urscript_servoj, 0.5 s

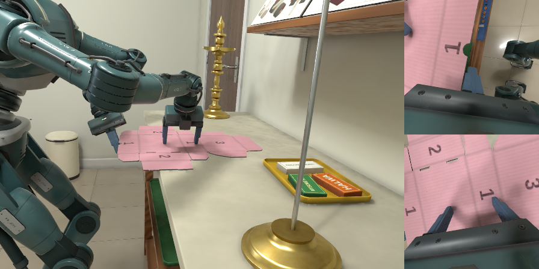R joints 66 35 -78 92 86 -68 -38, 479 -61 820, -1 44 -90, 100 1 0, 90. L joints 75 23 -122 133 19 -68 36, 282 1 769, 38 -38 -85, -91 0 -41, 0. Torso joints 350. Base. Camera 337 -1023 1096, 21 94 -25, 98 -20 6
servoj([1.1507, 0.6040, -1.3564, 1.6068, 1.5028, -1.1868, -0.6630]) # right
rq_move(46) # right
servoj([1.3165, 0.4006, -2.1360, 2.3210, 0.3349, -1.1875, 0.6271]) # left
rq_move(255) # left
set_torso([0.350])
set_base([0.000, 0.000, 0.0000])

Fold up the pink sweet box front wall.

servoj([1.1287, 0.5969, -1.3661, 1.5862, 1.4917, -1.1644, -0.6799]) # right
servoj([1.3408, 0.4561, -2.1381, 2.3483, 0.2557, -1.1247, 0.6218]) # left
set_torso([0.349])
